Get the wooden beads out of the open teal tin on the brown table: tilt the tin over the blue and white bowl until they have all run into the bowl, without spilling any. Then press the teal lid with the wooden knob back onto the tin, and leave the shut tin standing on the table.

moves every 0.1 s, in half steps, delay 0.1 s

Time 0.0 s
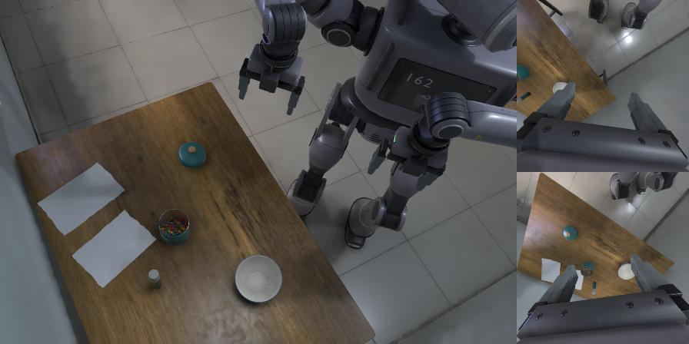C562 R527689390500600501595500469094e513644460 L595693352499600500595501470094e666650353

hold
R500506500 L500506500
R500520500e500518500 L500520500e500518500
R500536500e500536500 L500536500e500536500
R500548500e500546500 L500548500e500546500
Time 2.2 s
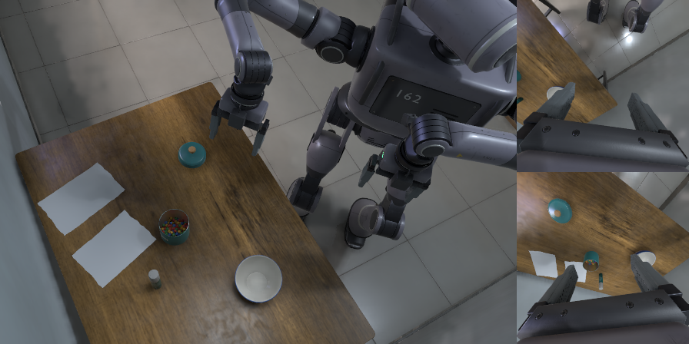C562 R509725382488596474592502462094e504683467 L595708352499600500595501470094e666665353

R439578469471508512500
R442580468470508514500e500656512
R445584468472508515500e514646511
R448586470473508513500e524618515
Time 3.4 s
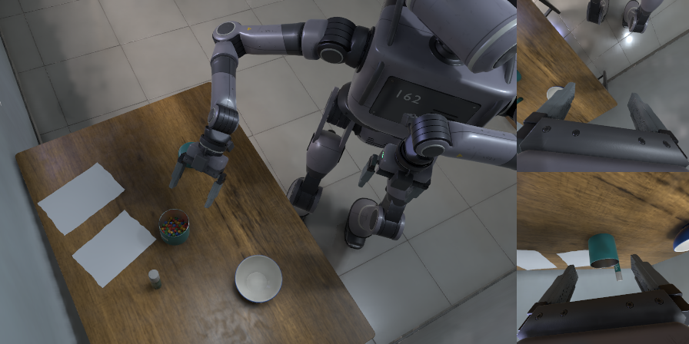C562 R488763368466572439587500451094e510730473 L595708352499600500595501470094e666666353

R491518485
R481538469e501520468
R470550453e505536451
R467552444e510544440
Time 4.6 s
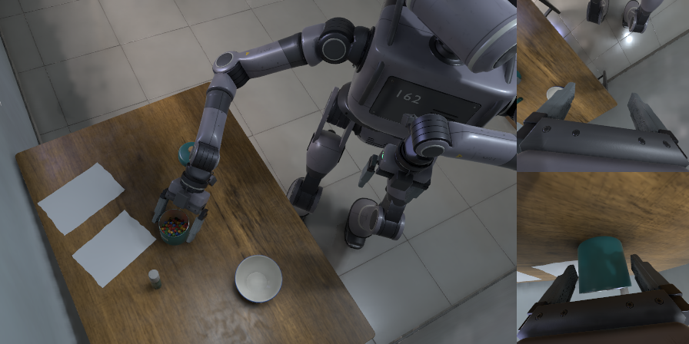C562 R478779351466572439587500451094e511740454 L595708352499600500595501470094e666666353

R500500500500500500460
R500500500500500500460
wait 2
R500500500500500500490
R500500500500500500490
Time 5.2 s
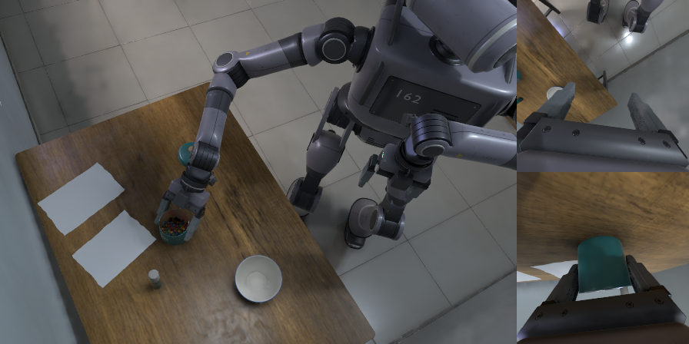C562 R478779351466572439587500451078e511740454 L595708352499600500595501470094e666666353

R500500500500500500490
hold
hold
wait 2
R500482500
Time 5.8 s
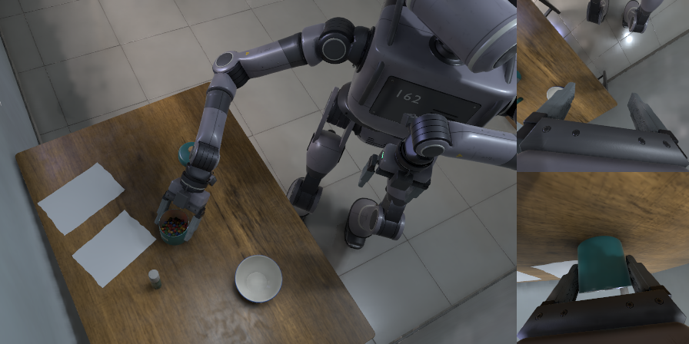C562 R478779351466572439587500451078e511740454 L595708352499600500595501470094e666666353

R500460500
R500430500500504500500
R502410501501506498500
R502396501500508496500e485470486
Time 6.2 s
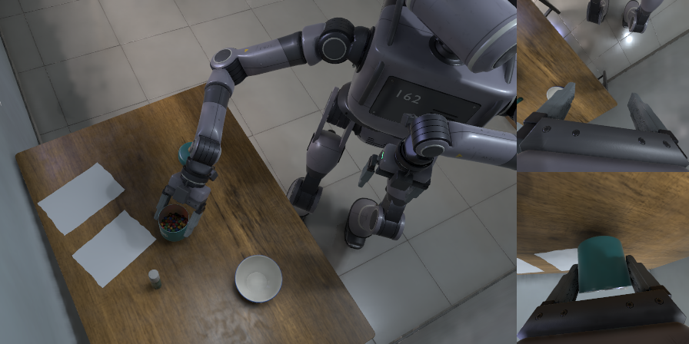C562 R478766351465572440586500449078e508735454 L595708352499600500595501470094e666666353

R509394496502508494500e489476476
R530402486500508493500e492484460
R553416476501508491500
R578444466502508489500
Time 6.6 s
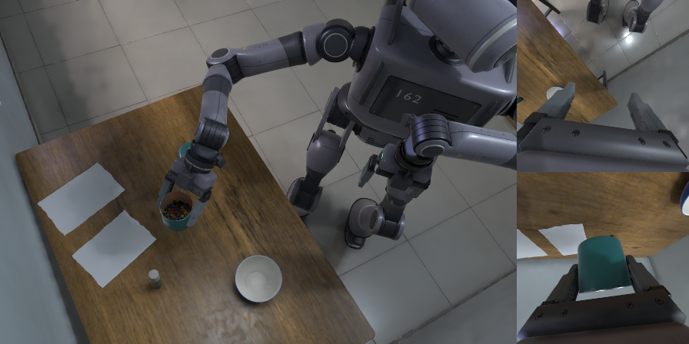C562 R484746348466575443583495444078e507731446 L595708352499600500595501470094e666666353

R594470460503508488500
R601490455501508487500e526522424
R603498453501508484500e534524424
R604500455502506482500e536520424
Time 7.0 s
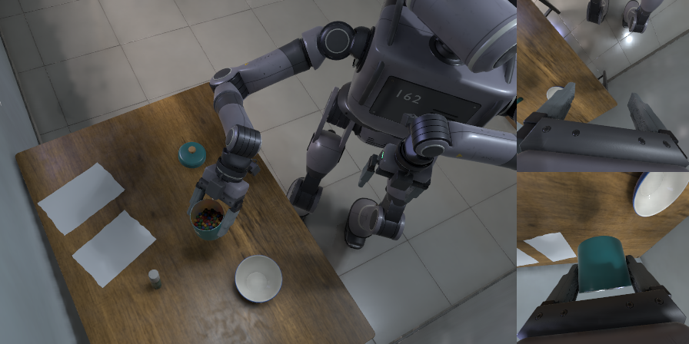C562 R505742339470579446578488439078e512734430 L595708352499600500595501470094e666665353

R604500455500506481500e531502428
R603500453501508479500e527492434
R603500453501508479500e525482438
R604506455501508477500e526482443
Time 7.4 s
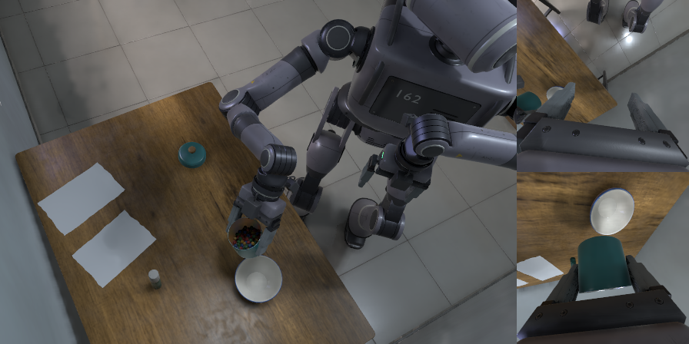C562 R527742329478583449572478434078e518733415 L595708352499600500595501470094e666666353

R603516456499508476500e529488450
R595536458500508474500e540512459
R584556463498508473500
R565576472498506473500
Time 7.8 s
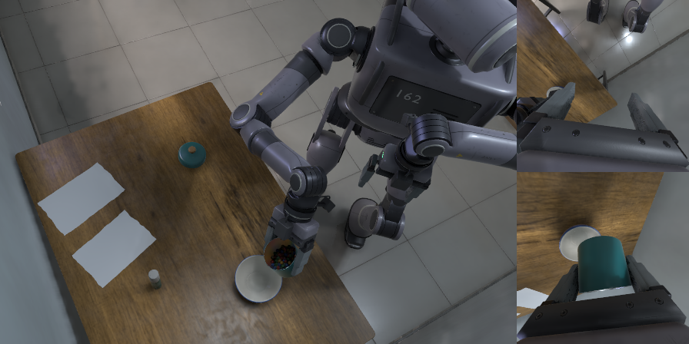C562 R545748321489586450563467430078e524733407 L595708352499600500595501470094e666665353

R546584479497506475500
R529572488498506480500
R519550493500504486500
R507524497
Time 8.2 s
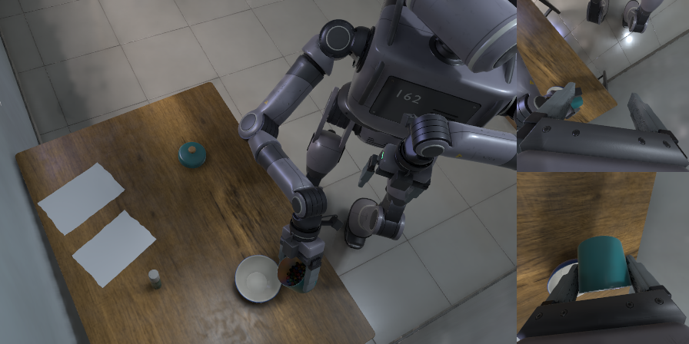C562 R554764317501586449554456428078e530741408 L595708352499600500595501470094e666665353

R500508500499500497500
hold
hold
R500498500
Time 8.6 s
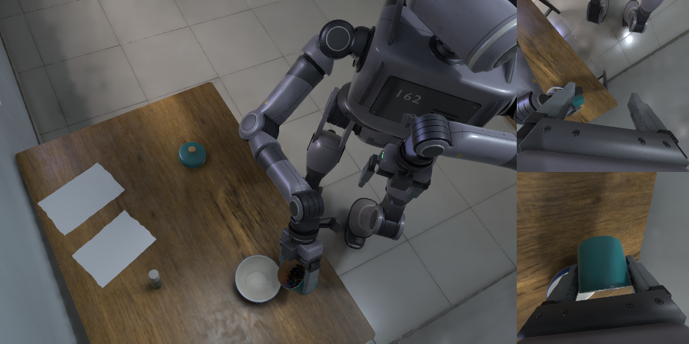C562 R555766317503586449552455428078e530743409 L595708352499600500595501470094e666665353

hold
hold
hold
R500498500499500487500
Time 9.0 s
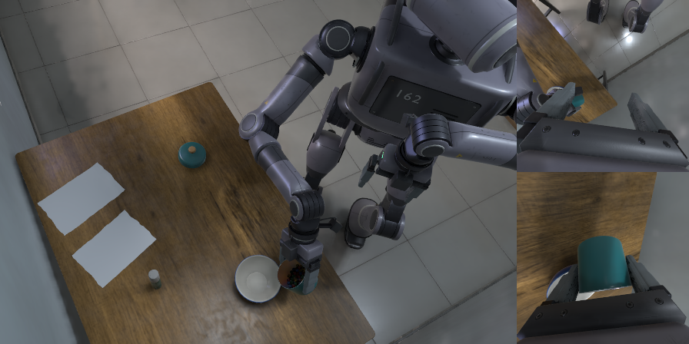C562 R555766317503586449552455428078e530743408 L595708352499600500595501470094e666665353

R499498502498500477500
R494498501499500468500e498514518
R496492500496500465500
R494490501496500462500
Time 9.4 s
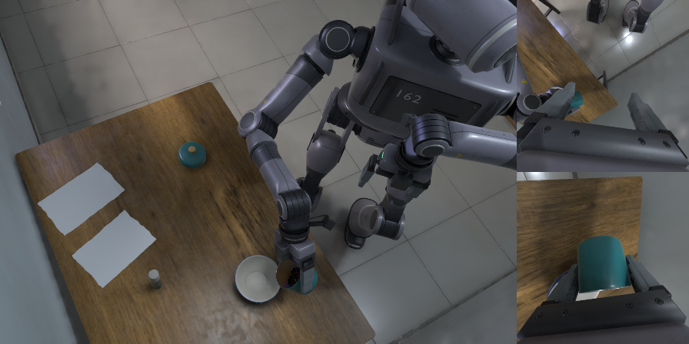C562 R554765317521582447541444429078e530745412 L595708352499600500595501470094e666665353

R492488502496500462500
R492490502498500461500
R491490499497500463500
R490490501496500465500
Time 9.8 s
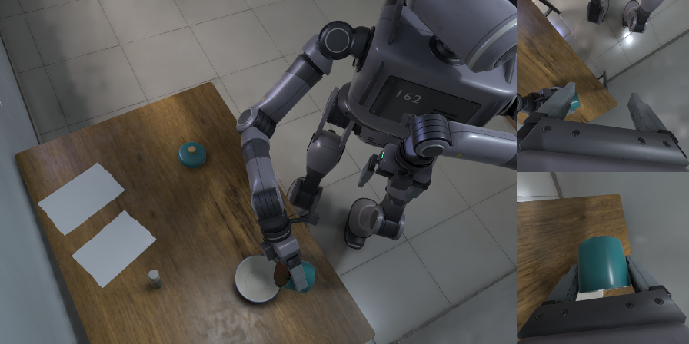C562 R553763317541574446526434430078e529746414 L595708352499600500595501470094e666665353

R490492501498500466500
R490494501499500468500
R493496500498500473500
R496496500498500477500
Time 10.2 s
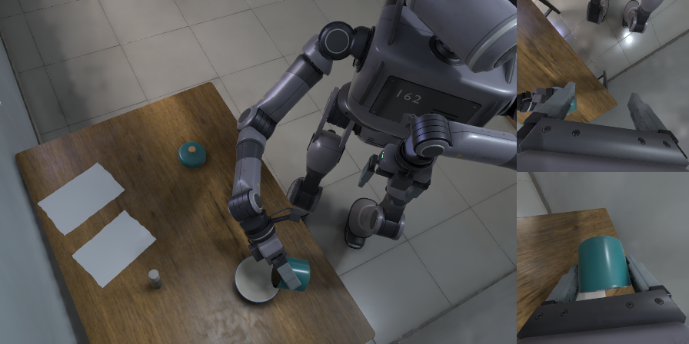C562 R550762317558559444507428431078e530748416 L595708352499600500595501470094e666665353

R497496501497500479500
R497496501498500480500e513510499
R497498501498500480500
R497498501498498480500
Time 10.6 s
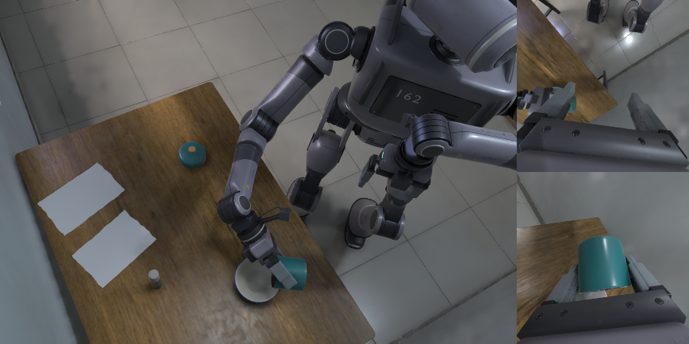C562 R550761317567549444496427432078e532750416 L595708352499600500595501470094e666665353

R496498500498500480500
R496496500498500480500
R496498502498500480500
R494498501498500480500
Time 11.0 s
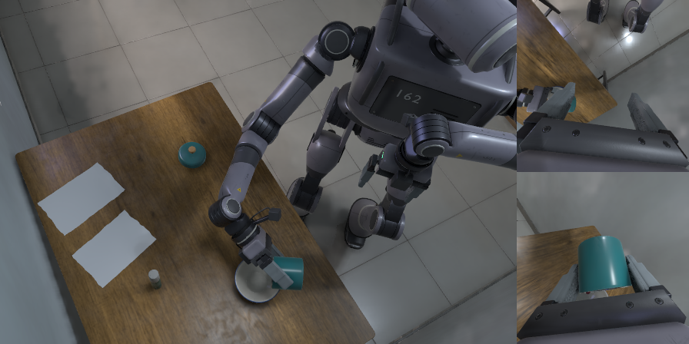C562 R549761317573537443485427433078e533751415 L595708352499600500595501470094e666665353

R494500501498500480500
R494498498498500480500
R493498500497500482500
R493496500497500482500
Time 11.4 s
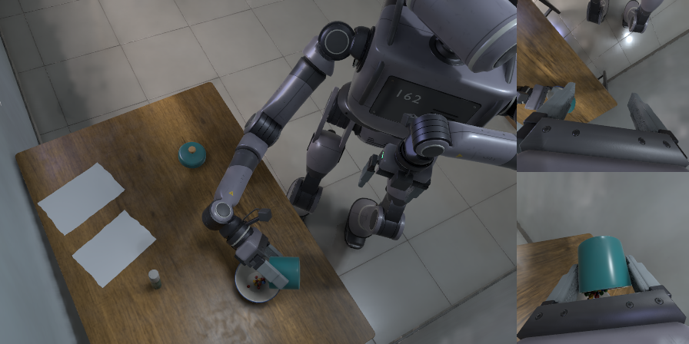C562 R548761317577527443476429434078e534751414 L595708352499600500595501470094e666665353

R494498501498500480500
R493496500498500480500
R493494500499500478500
R492490502499498476500
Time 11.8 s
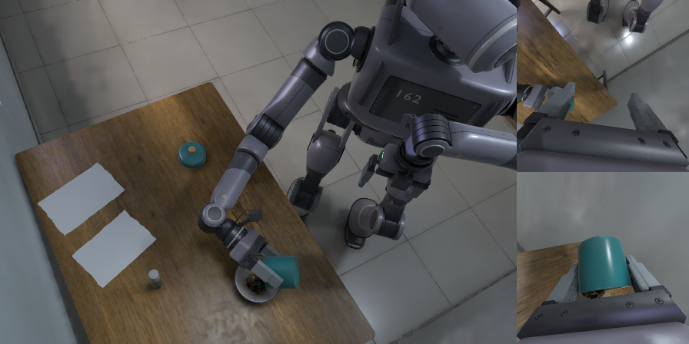C562 R546760317580515442466433435078e535751413 L595708352499600500595501470094e666665353

R490488501497500475500
R490486501497500475500
R492486502499500478500
R494490501499500487500
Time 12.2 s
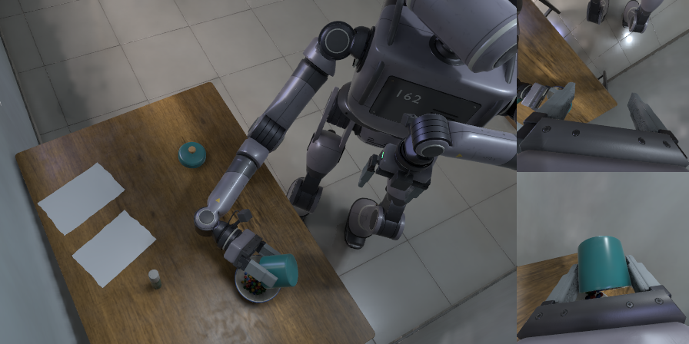C562 R544758318582498443453440435078e536749410 L595708352499600500595501470094e666665353

hold
hold
hold
hold
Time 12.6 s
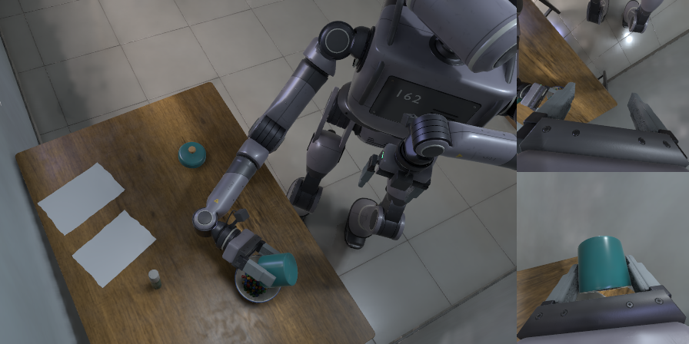C562 R544757318582496442452441436078e536749410 L595708352499600500595501470094e666665353

hold
hold
R496486502501498510500
R490472505502496520500
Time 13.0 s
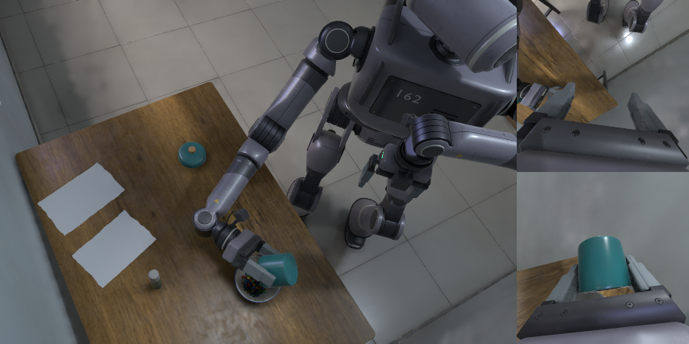C562 R544757318582496443452440436078e536749410 L595708352499600500595501470094e666665353

R482458510502496530500
R474454515502496534500
R464456520501494536500
R456464524501494536500
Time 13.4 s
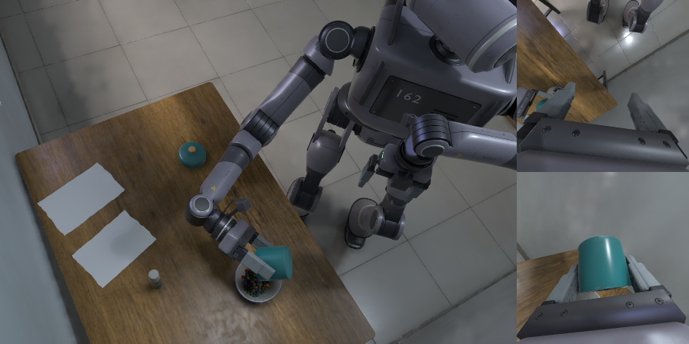C562 R538747321582519446472431433078e528744412 L595708352499600500595501470094e666665353

R451474526500494538500
R447482528500496538500
R447488528500496538500e471470508
R444494529500494538500
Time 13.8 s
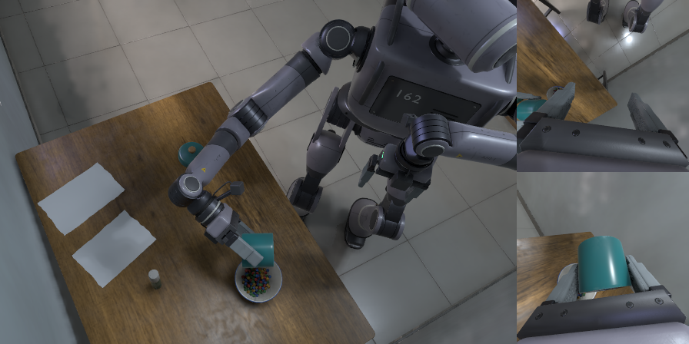C562 R528743326576539449492427432078e522738414 L595708352499600500595501470094e666665353

R444498529500494538500
R443502530500496538500
R443500530498496537500
R444500529498494537500
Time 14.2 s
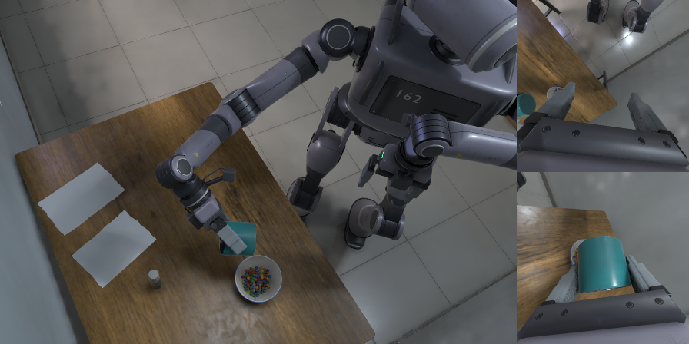C562 R515743333563561452518428433078e515731418 L595708352499600500595501470094e666665353

R442500528497494538500
R442500528497496538500
R443502530497496538500
R444500529497494538500
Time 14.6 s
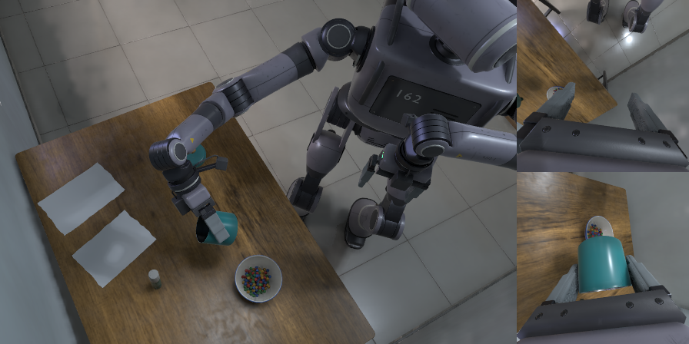C562 R502743339545576452540435435078e511727424 L595708352499600500595501470094e666665353

R444500529498494537500
R442500528495496537500e486496529
R444506529495496537500
R445514527495494537500
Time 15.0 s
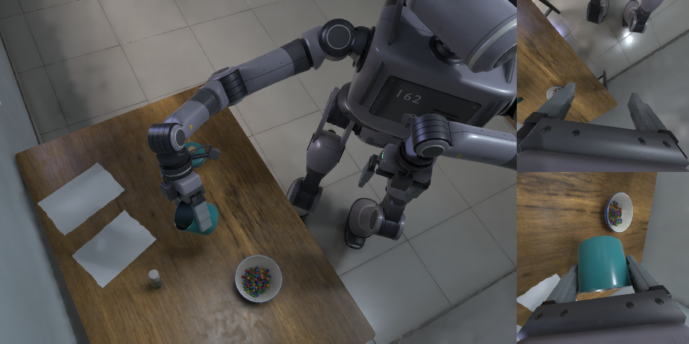C562 R490744345524584452559448439078e508726430 L595708352499600500595501470094e666666353

R449524525495494537500
R456534522494496536500
R465544518493496538500
R474552512493496538500
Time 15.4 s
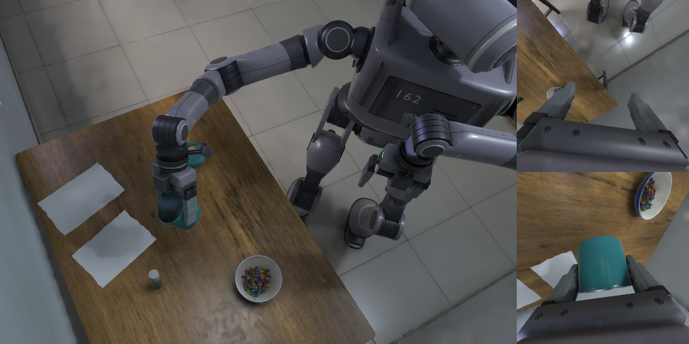C562 R480751350502586449574464443078e506727441 L595708352499600500595501470094e666666353

R484558507494494536500
R491558504494494536500e507522542
R494558501491496537500
R497558498491496537500
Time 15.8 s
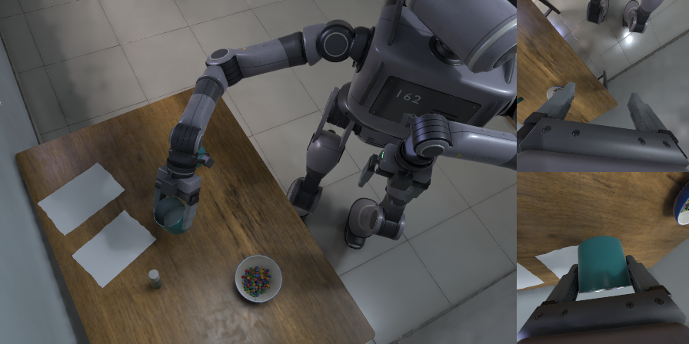C562 R478763351481580444584484448078e507731450 L595708352499600500595501470094e666666353

R498560499492496535500
R500558500492496531500
R502548501495496518500
R500538500
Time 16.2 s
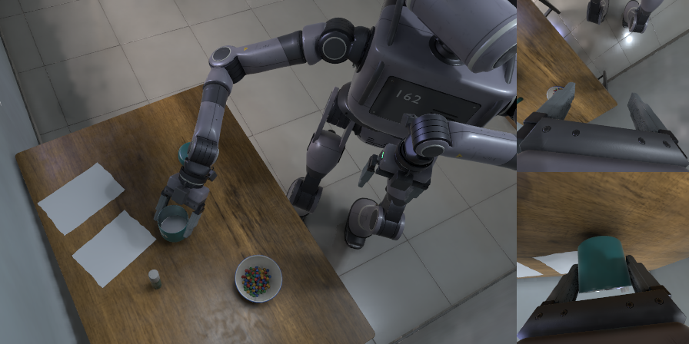C562 R478775351467572439588500452078e509736455 L595708352499600500595501470094e666666353

R498526499
R500518500
R502508501
R502504501
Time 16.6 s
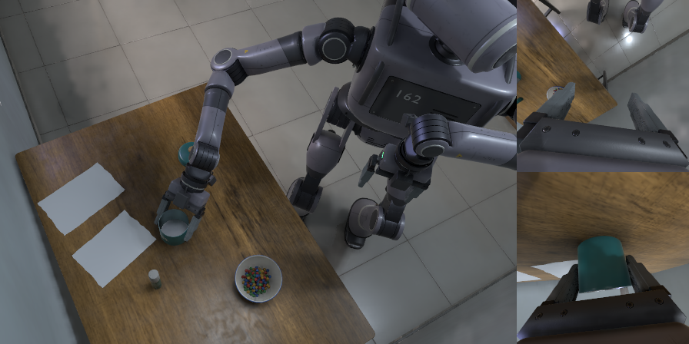C562 R478779350466572439588500452078e510737455 L595708352499600500595501470094e666666353

hold
hold
R500500500500500500500
hold
hold
hold
R500500500500500500516
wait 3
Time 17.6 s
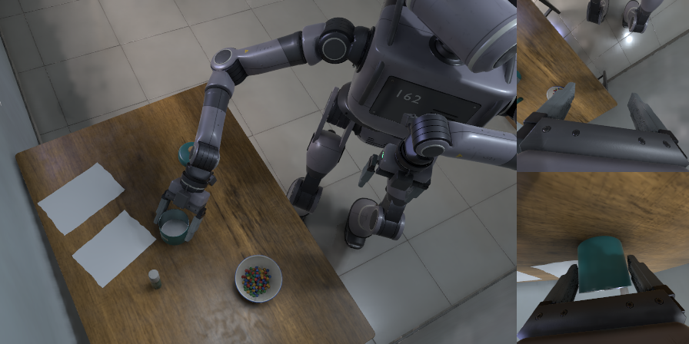C562 R478779351466572439588500452094e510737455 L595708352499600500595501470094e666666353

R501494503
R506476509
R510452518501504498500
R512432526502510497500
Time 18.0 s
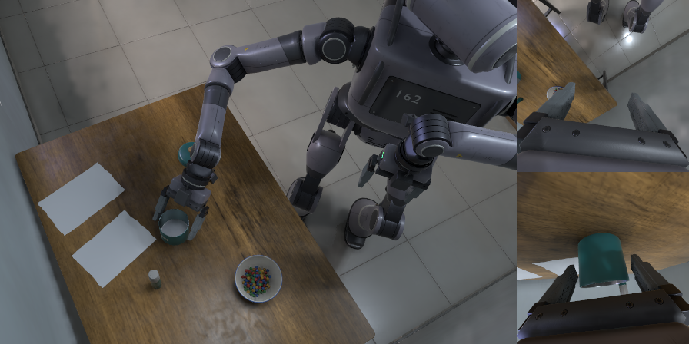C562 R479776352466572439587500451094e509736456 L595708352499600500595501470094e666666353

R512428534503518495500
R511440547504528493500
R509458560505534492500e493472526
R509478572507538493500
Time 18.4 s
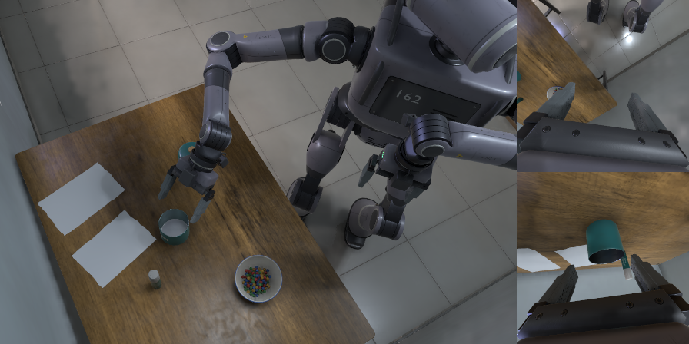C562 R481761362459575448576497435094e506726462 L595708352499600500595501470094e666666353

R509494579507538493500
R509502584505538492500
R510504582505536492500e498456544
R511506580505536492500e509494534
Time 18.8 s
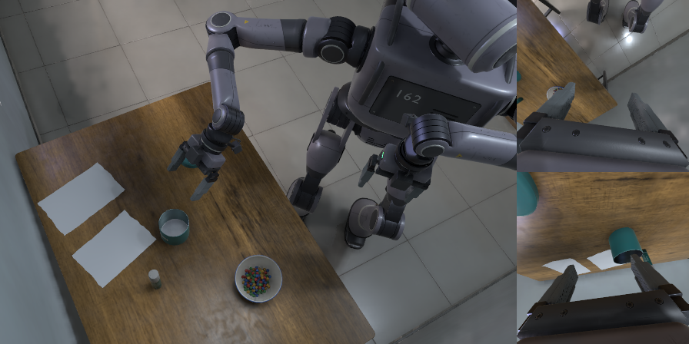C562 R483760377452579462558497419094e505719469 L595708353499600500595501470094e666666353

R512508583506538490500
R511512585505538492500
R511514585507538493464
R513520584507538493500
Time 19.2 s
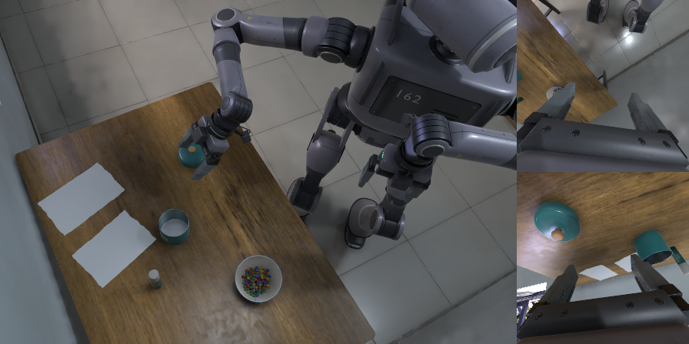C562 R486762396448583481531497405094e510724478 L595708352499600500595501470094e666666353

R513522577505536492500
R513522565505532492500
R510518549504524493500e514510518
R504510524
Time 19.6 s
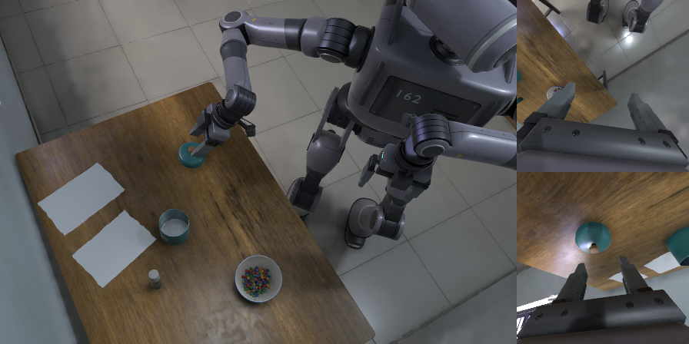C562 R489766410450587495509499400058e515730484 L595708352499600500595501470094e666666353

hold
R499500502
hold
hold
hold
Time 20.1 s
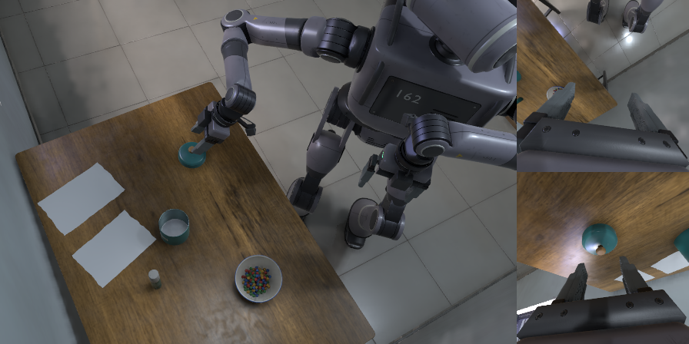C562 R489766411450587496508500400058e515730485 L595708352499600500595501470094e666666353

R493520500500500500488
R487540501
R485544502
R487536499
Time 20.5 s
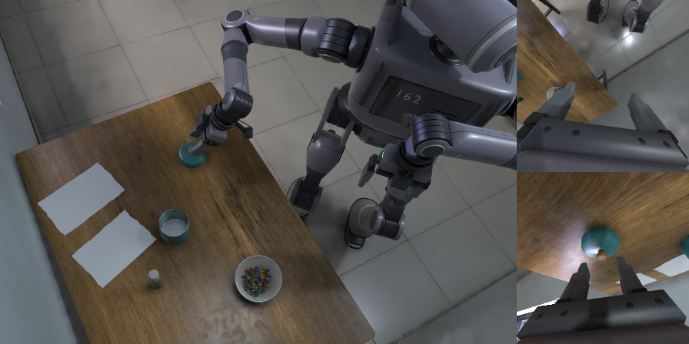C562 R487772411450587496508500400046e516731485 L595708352499600500595501470094e666666353

R489528498
R491520499
R496510500
hold
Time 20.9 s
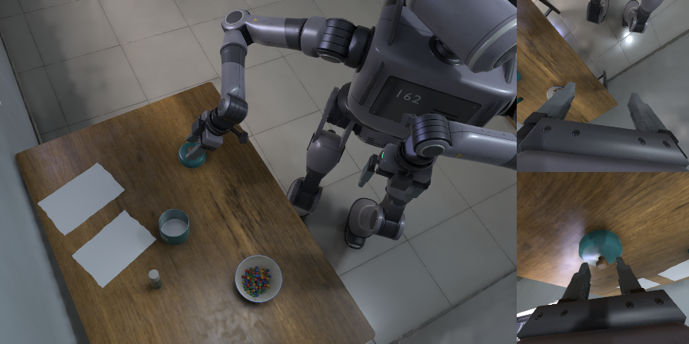C562 R485777411450587496508500400046e516731485 L595708352499600500595501470094e666666353

R500502500
R500500500500500500460
R500500500500500500460
R500500500500500500460
hold
R500500500500500500469
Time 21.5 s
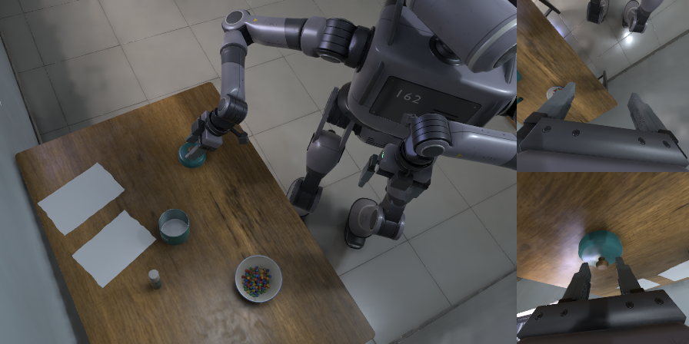C562 R485777411450587496508500400020e516731485 L595708352499600500595501470094e666666353

hold
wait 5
R500482500
R500462500500498500500
R501440498500490500500
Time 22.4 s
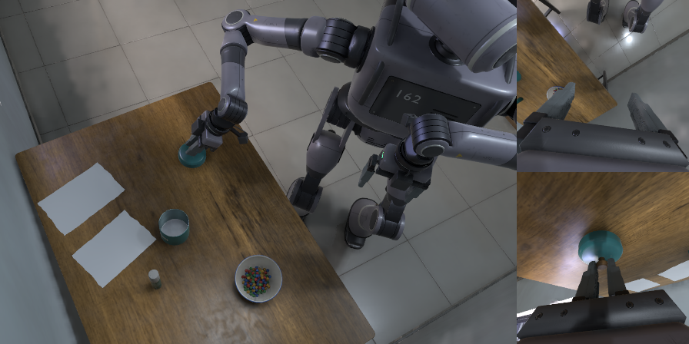C562 R485776411450587496508499400019e516731485 L595708352499600500595501470094e666666353

R500424493500480500500
R497414479502474501500
R494416461502474501500
R492438434500474500500
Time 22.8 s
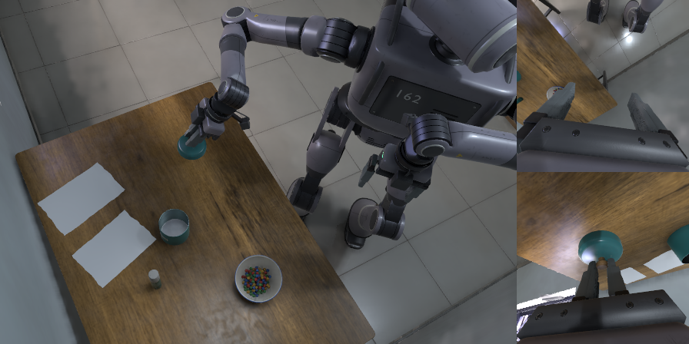C562 R485761409451587489521500402019e514728485 L595708353499600500595501470094e666666353

R489462413500472500500
R486482402500472500500
R486494399497472501500
R486500399497472501500
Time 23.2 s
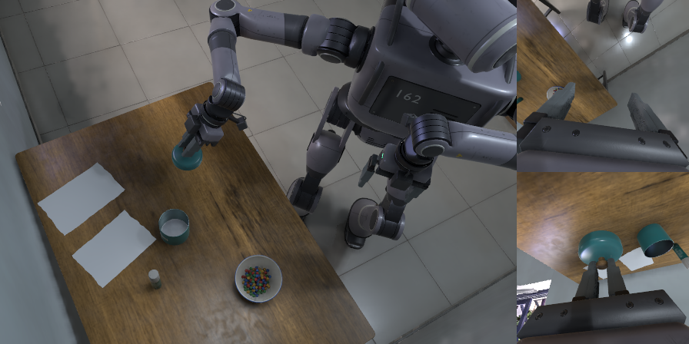C562 R483751392454587481540501408019e505711474 L595708352499600500595501470094e666666353

R486502399500472500500e492364412
R486502399500472500500
R488504398498472499500
R489502408498474499500
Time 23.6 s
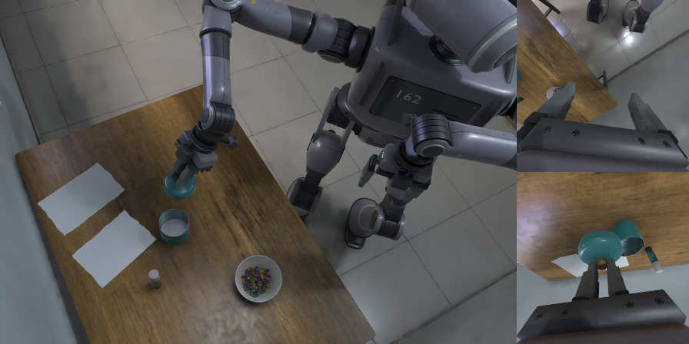C562 R479751371459587472557501418019e502684456 L595708352499600500595501470094e666666353

R492502422497478501500
R494502442497484501500
R494502461498490499500
R496502481
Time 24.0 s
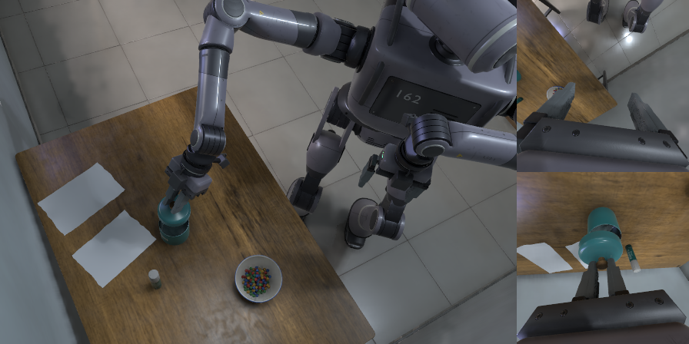C562 R478752354464587465570500428019e504678440 L595708352499600500595501470094e666666353

R499500494500498500500
hold
hold
hold
